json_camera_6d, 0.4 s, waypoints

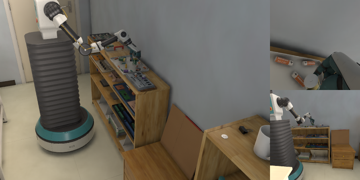R 3 -239 1964, -5 92 40, 99 9 -9, 15, tips 16 25 124, 15 66 125, 7 44 64, -10 41 57, -21 41 52. Base. Camera 1723, 3 -86 -50
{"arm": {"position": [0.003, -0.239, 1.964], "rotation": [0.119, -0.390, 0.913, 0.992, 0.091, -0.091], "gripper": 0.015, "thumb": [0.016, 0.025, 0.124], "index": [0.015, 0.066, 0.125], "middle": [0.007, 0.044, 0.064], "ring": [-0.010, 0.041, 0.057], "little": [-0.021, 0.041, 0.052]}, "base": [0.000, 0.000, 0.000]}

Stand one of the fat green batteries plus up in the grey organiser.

{"arm": {"position": [0.017, -0.219, 1.900], "rotation": [0.118, -0.712, 0.692, 0.993, 0.088, -0.078], "gripper": 0.001, "thumb": [0.016, 0.044, 0.118], "index": [0.018, 0.048, 0.119], "middle": [0.007, 0.045, 0.063], "ring": [-0.010, 0.043, 0.056], "little": [-0.021, 0.042, 0.051]}, "base": [0.000, 0.000, 0.000]}
